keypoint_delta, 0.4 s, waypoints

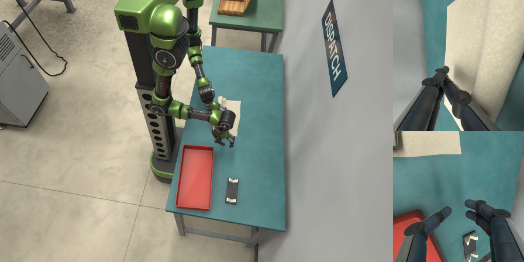R 176 1255 688, 39 92 -8, 90 -40 -18, 24, tips 0 -21 145, 12 20 146, -12 20 147. L 194 1326 938, 79 59 -16, -58 81 11, 0, tips 0 -26 141, 12 -27 157, -12 -27 158. Base. Camera 2192, 0 85 52, 100 0 0

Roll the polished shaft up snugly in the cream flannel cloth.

R501500500496502500504499498t500499500i500500500m500500500 L586509484503497501502497501t500473476i500512499m500513499 B500500500
